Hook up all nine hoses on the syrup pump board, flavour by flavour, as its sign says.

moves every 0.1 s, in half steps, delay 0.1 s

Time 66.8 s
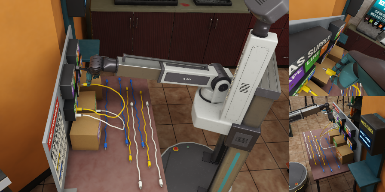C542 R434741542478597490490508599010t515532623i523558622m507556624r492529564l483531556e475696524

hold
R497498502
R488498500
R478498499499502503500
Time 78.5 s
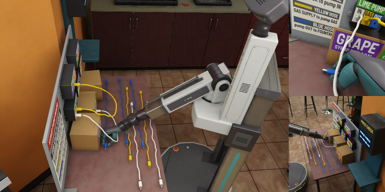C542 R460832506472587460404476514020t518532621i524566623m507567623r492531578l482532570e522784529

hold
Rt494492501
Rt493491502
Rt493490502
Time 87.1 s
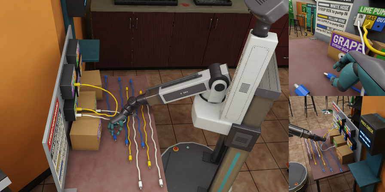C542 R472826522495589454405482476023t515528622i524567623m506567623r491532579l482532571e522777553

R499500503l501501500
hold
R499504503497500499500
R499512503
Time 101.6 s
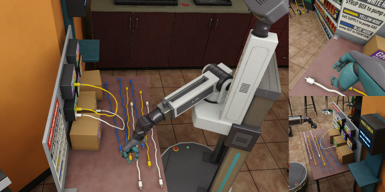C542 R501804457524592468403523493023t515529622i524567623m506567623r492532578l482532570e536748492

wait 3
R497498502
hold
hold
R498500501
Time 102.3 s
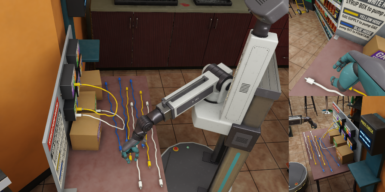C542 R500804457524591468403523493023t515529622i524567623m506567623r492532578l482532570e536747492

hold
B500499500
B504493500
B510481500
B516468500
B521458500
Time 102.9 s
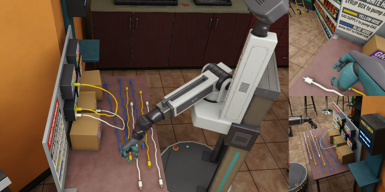C542 R499805462524592468403523493023t515529622i524567623m506567623r492532578l482532570e534747501

B525452500
B526449500
B525450500
B522456500
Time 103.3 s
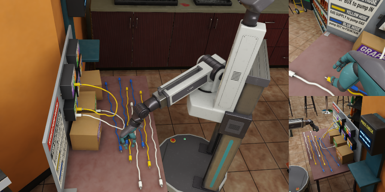C542 R495804487524591468403523493023t515529622i524567623m506567623r492532578l482532570e530748525

B518465500
B512477500
B505490500
hold
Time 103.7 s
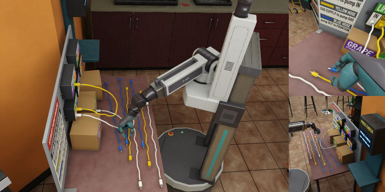C542 R492804502524591467403524493023t515529622i524567623m506567623r492532578l482532570e527748536

hold
hold
hold
R501506502499496503500
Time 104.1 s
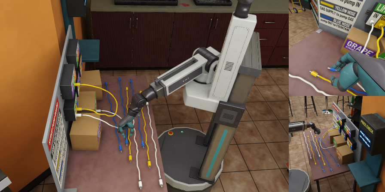C542 R492804501524591468403523493023t515529622i524567623m506567623r492532578l482532570e528748536

R503514501499492510500
R497526507497488518500
R490532514497484525500
R482532521498486532500
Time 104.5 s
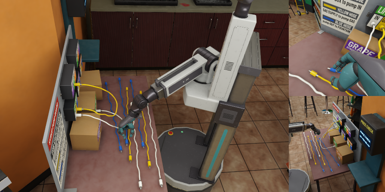C542 R492809502517593468402513486023t515529622i524567623m506567623r492532578l482532570e531754539

R473528524497490533500
R462532526497494530500
R456536527499498524500
R464536518500500514500
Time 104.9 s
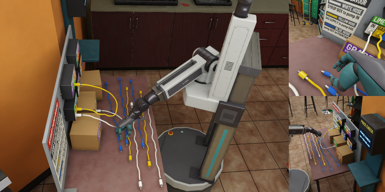C542 R484816506498595468403491479023t515529622i524567623m506567623r492532578l482532570e531764544

R482530504502500503500
R493518500
hold
hold
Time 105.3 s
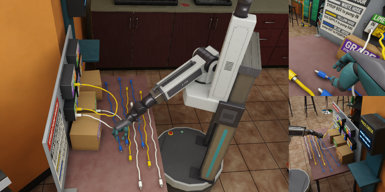C542 R481821507495595469403487479023t515529622i524567623m506567623r492532578l482532570e529768544

hold
R502504487
R505510474499498498500
R504520472499496498500
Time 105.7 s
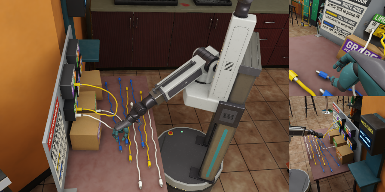C542 R481822505495595468403488479023t515529622i524567623m506567623r492532578l482532570e529768543

R502528477
R502530487
R501530497
R499528503
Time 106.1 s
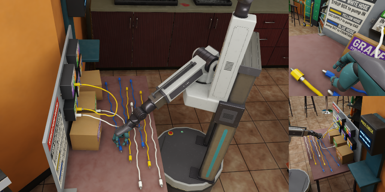C542 R482828501496595468403488477023t515529622i524567623m506567623r492532578l482532570e529773539

R502522503
R502512503
hold
hold
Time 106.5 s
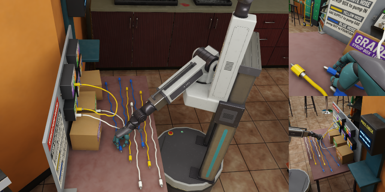C542 R482832501496595468403488477023t515529621i524567623m506567623r492532578l482532570e529777539

Rt500499501
Ri500498500m500499500
Rt500503500i500494499m500496500
Rt500504500i500493499m500495500
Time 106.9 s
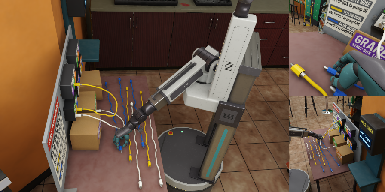C542 R482832501496595468403488477021t515529622i524565623m506566623r492532578l482532570e529777539

Rt500505500m500495500
Rt500504500m500495500
Rt500499500i499502500m500495500
Rm500495500
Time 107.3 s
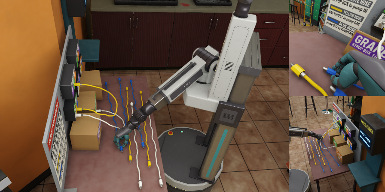C542 R482832501496595468403488477014t515532622i524562623m506560623r492532578l482532570e529777539

Rm500497500
Rt500507498i500498500m500498498l501500500
Rt501514496i499494499m499495497r500499496l501499497
Rt502520493i499491498m499492496l502499496
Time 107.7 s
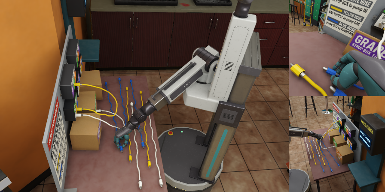C542 R482832501496595468403488477012t516534621i524562623m506559623r492531577l482532570e529777539

Rt501517494m499491496r500499496
Rt501517494r500499496l502500496
Rr500499496l501499496
Rt502517493i499492498m500490496r500499496l501499496
